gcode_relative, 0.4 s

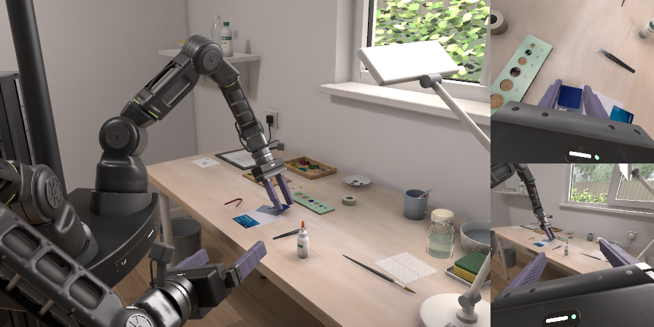R 460 -209 240, 25 97 -7, 92 -21 33, 110. L 455 461 35, 44 -26 -86, -51 -86 0, 45. Camera 653 -858 636, -22 92 -33, 97 23 -3

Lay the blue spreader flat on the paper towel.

T1 G91 G1 X-0.3 Y-0.3 Z0.1
T2 G91 G1 X40.5 Y-29.1 Z29.1 A0.1 B0.0 C2.4 S41.7
